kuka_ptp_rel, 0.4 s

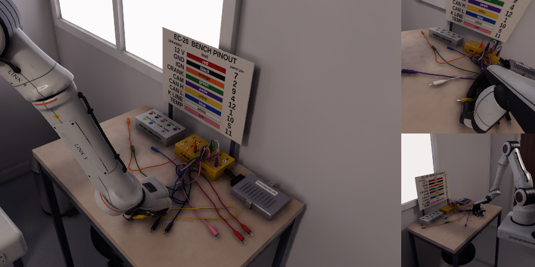R joints 39 29 131 -77 -41 71, 490 -141 -3, -1 31 -95, 100 1 0, 1, tips 25 50 154, 26 84 156, 9 62 105, -14 57 94, -30 56 85. Torso joints 582. Base. Camera 54 -709 778, 64 52 -57, 66 -75 6

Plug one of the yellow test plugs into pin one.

GRIP(0.3)
SET_thumb({thumb_x 0.8, thumb_y 7.8, thumb_z -4.0})
SET_index({index_x 1.7, index_y -8.0, index_z -4.3})
SET_middle({middle_x 0.1, middle_y -0.2, middle_z -2.8})
SET_ring({ring_x 0.1, ring_y 1.0, ring_z -2.7})
SET_little({little_x -0.4, little_y -0.1, little_z -1.3})
